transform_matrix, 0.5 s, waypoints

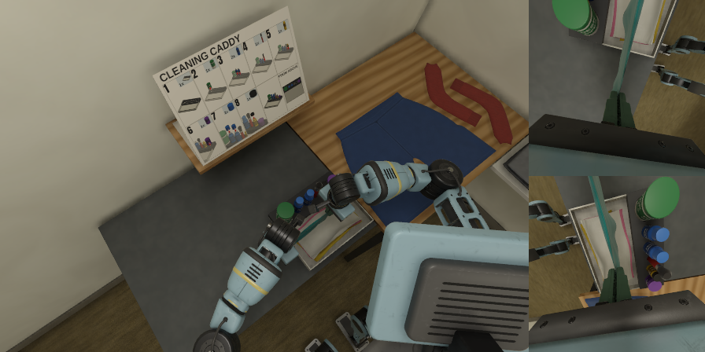R 492 -138 198, 0 0 -100, 100 1 0, 2. L 491 80 200, -1 0 -100, -100 1 1, 2. Base. Camera 374 230 1210, 32 -24 -92, -60 -80 0
right matrix: -0.005 1.000 0.002 0.492 1.000 0.006 -0.003 -0.138 -0.003 0.002 -1.000 0.198; gripper: 0.002
left matrix: -0.006 -1.000 -0.008 0.491 -1.000 0.006 0.005 0.080 -0.005 0.008 -1.000 0.200; gripper: 0.002
base: 0.000 0.000 0.000

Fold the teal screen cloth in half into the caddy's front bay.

right matrix: -0.006 1.000 0.002 0.507 1.000 0.006 -0.005 -0.200 -0.005 0.002 -1.000 0.199; gripper: 0.000
left matrix: -0.006 -1.000 -0.006 0.506 -1.000 0.006 0.004 0.018 -0.004 0.006 -1.000 0.201; gripper: 0.000
